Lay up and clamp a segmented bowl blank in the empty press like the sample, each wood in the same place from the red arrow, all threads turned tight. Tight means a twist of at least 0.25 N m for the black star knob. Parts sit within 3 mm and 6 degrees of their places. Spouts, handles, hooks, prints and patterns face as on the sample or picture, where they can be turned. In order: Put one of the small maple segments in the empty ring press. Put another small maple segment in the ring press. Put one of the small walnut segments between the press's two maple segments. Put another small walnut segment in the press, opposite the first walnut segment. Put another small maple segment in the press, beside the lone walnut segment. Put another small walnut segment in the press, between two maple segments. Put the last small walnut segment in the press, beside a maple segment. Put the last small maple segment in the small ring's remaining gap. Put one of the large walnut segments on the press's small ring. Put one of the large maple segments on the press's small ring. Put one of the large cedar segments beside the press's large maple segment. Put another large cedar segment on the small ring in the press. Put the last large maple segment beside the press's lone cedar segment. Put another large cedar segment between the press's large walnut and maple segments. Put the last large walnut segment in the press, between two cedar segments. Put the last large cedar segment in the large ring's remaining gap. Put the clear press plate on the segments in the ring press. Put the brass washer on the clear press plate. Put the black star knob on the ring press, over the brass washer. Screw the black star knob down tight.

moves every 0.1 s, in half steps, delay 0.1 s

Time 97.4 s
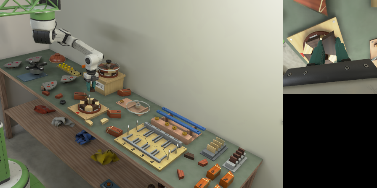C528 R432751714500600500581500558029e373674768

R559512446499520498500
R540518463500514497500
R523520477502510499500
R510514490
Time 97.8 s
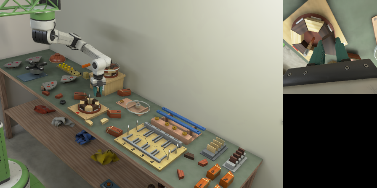C528 R444754703500600500589500546029e390679763

hold
hold
hold
R497518500
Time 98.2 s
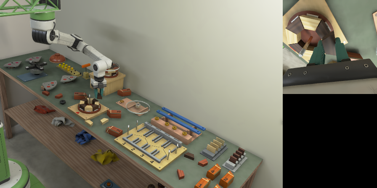C528 R446755701500600501590499544029e392680762

R493534498498500501500
R495538497
R499530498500500500515
R500518500
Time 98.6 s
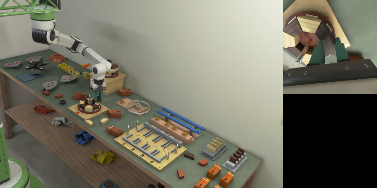C528 R445762701500600500590500544029e391683761

R500508500
hold
hold
hold
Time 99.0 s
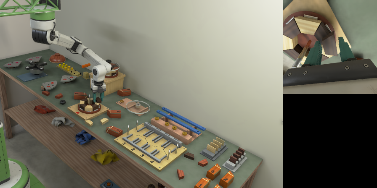C528 R445764701500600500590500544044e391684760

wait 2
R500484500e502486506
R500468497500504500500e508478507
R507458477500520500500e528476501
R517458454500536500500e554476491
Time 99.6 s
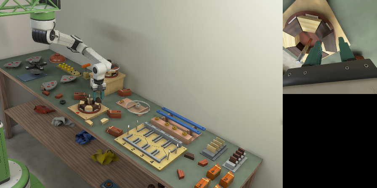C528 R445759700500600500591500542044e392682761

R526470429500550500500e579480474
R532486414500558500500
R534500407500562500500
R535506406500560500500
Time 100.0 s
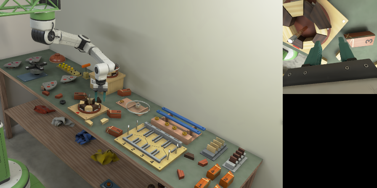C528 R451754685500600500600500505044e407678755

R535512409500560500500
R532520414500558500500
R526528426500552500500
R520534444499544498500
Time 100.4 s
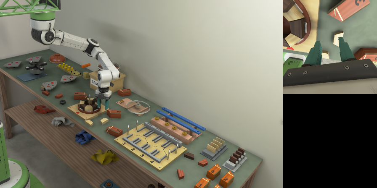C528 R458758666500600501593501462044e425679741

R512534467499532498500e524506466
R506530485499522498500
R503516495500512500500
hold
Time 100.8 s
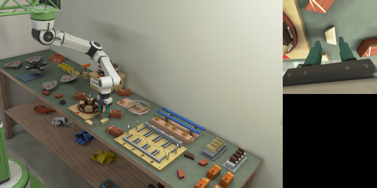C528 R460765660500600500582500443044e431680733

R500500500
hold
hold
R499516498
R500532497
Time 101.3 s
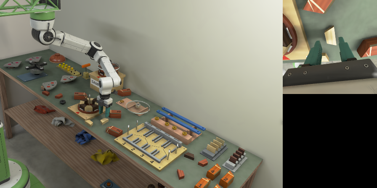C528 R460765660500600500582500443044e431680732

R500548497
R502552499
R500546500
R500532500
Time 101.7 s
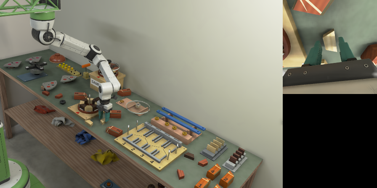C528 R461775659500600500582500443044e430686730

R500516500
hold
hold
R500500500500500500476
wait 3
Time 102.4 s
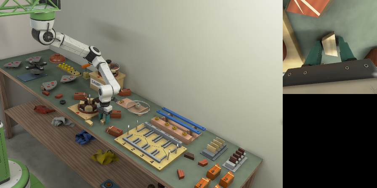C528 R461779659500600500582500443044e429688729

hold
hold
hold
hold
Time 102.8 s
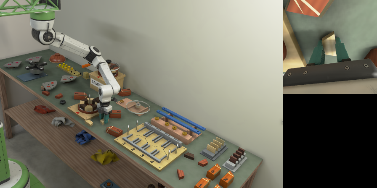C528 R461779659500600500582500443029e429688729

hold
hold
R500484500
R500464500500496500500
R498442504500474500500e500476520
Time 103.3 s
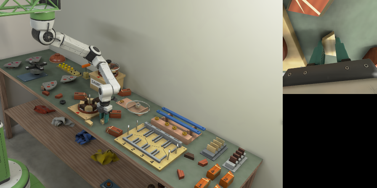C528 R461777659500600500582500443029e429688729

R496426508500448500500e494476528
R494420518500434500500e484482535
R489424529500432500500e477486541
R483434544500430500500e464488548
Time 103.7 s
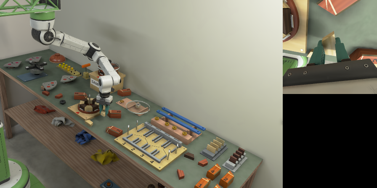C528 R460763661500600500596500471029e428683734

R480446556500430500500e454492551
R478458566500430500500e444498554
R474468571498430501500e435502553
R470474572498430501500
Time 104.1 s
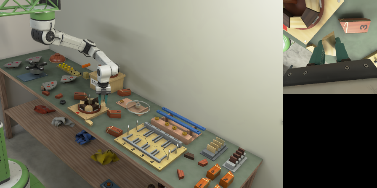C528 R455750674501600500596499528029e418681745

R463476570501432502500
R458476566501432502500
R453476563501430502500
R447478559500430500500
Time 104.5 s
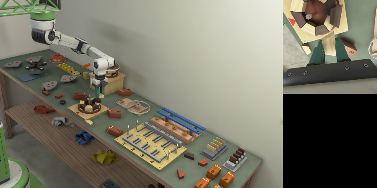C528 R447745689500600500569500572029e402683756

R442478556500430500500e411504529
R438480551501430502500e409508523
R436486548501432502500e404514514
R437508542500432500500e398524504
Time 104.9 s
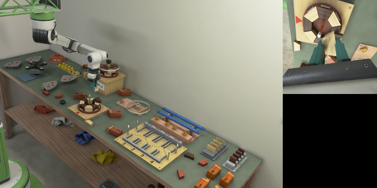C528 R435741701500600500525500597029e382685762

R444532539500432500500
R460552527498434501500
R477560516501440502500
R488554507501452502500
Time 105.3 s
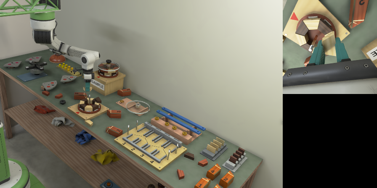C528 R424749708500600499476501597029e361692761

R495538504500466500500
R500520500500482500500
hold
hold
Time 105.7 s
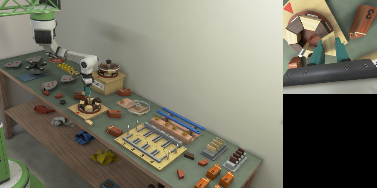C528 R424756709500600500455500590029e355699756

hold
R500516497
R502534493
R501538494
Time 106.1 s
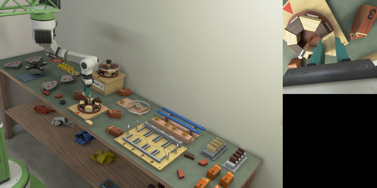C528 R424758708500600500456500590029e356699756

R500532497499500498515
R500518500
R499506498500500500500
hold
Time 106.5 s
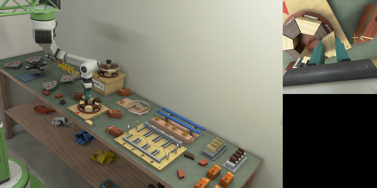C528 R424764708500600500456500590033e355701754

R500500500
hold
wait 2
R500484500
R496466501
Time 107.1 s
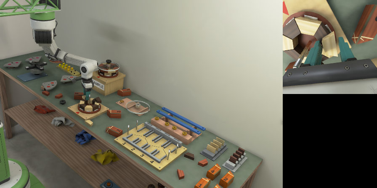C528 R424764708500600500456500590044e355701754

R473456508500492500500
R448458521500482500500
R425472531500478500500
R410488535500476500500
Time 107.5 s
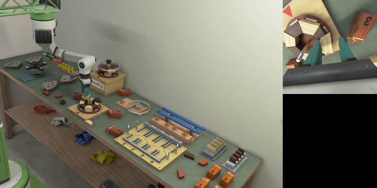C528 R418756710500600500450500587044e349698755

R403498535500474500500e376454485
R402502537500474500500
R403504538498474501500
R404506537498474501500
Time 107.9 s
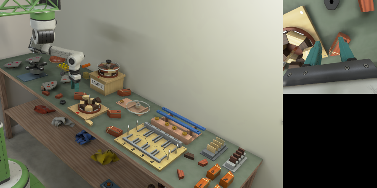C528 R399755718501600500435500576044e323689752

R404512537501474502500
R408518535501476502500
R421526529500478500500
R437532524500480500500
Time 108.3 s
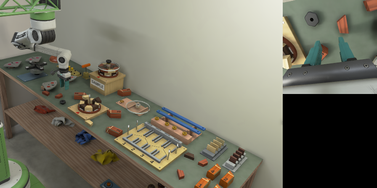C528 R378757725500600500422500562044e299678740

R461534515500486500500
R481530508498490501500
R495518504
hold
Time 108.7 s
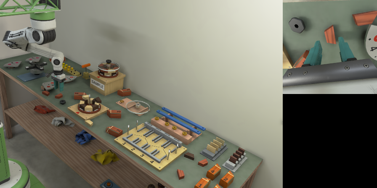C528 R369764729500600500415500553044e292675732

R500500500
hold
hold
R503516500
R503534500502498499500
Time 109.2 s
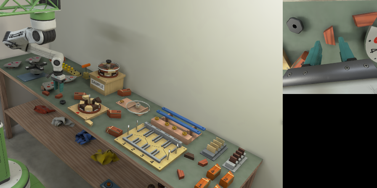C528 R369765729500600499415500553044e292676732

R503548500
R500552500
R500546500
R500532500
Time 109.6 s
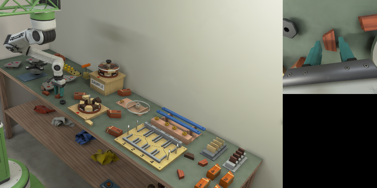C528 R369775729501600500414500552044e293681731

R500516500
R500504500
hold
R500498500501500502476
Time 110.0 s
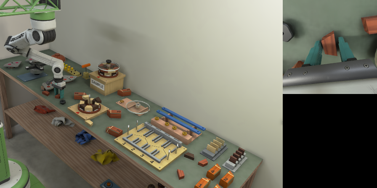C528 R369779729501600500415501552044e294683730

R500500500
hold
hold
hold
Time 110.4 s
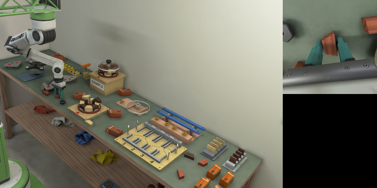C528 R369779729500600501415500552035e295684730

hold
hold
hold
R500484500
R502462499499498498500
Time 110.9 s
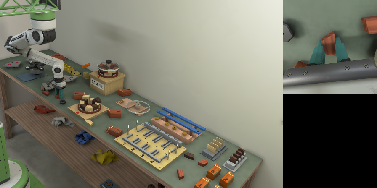C528 R369779729500600501415500552029e295684730

R506436495500496500500
R517418489498492501500
R537416476500492500500
R556424464500492500500
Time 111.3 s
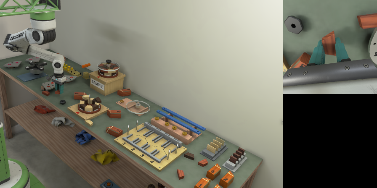C528 R371766728500600500413500549029e293679731

R573444453500490500500
R584462444500490500500
R588478441500490500500
R591486441500490500500e617588525
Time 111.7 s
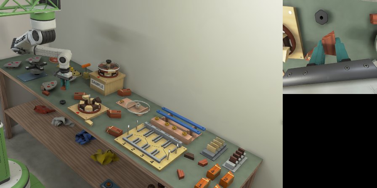C528 R385754719500600500410500543029e304689737

R591492441500490500500e632564539
R588496441500490500500e644536550
R579504448500492500500e634518545
R567510455500494500500e614508532
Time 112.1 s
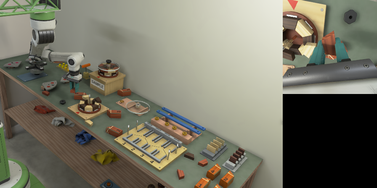C528 R404752706500600500407500536029e332703745

R547516469499494498500e580498524
R529520482e543500509
R512514493
hold
